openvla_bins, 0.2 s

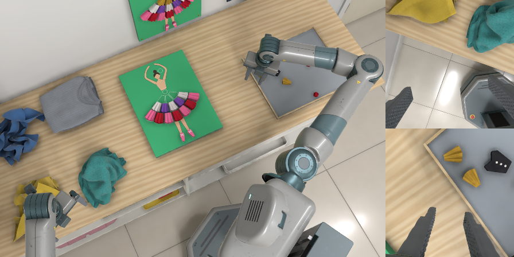R 252 -205 1767, -8 31 95, 94 34 -3, 48. L -395 293 1361, 1 34 94, 59 -76 27, 128. Base. Camera 2479, -1 -34 -94

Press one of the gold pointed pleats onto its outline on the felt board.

173 122 132 129 126 130 95 128 128 128 128 128 128 255 128 128 128
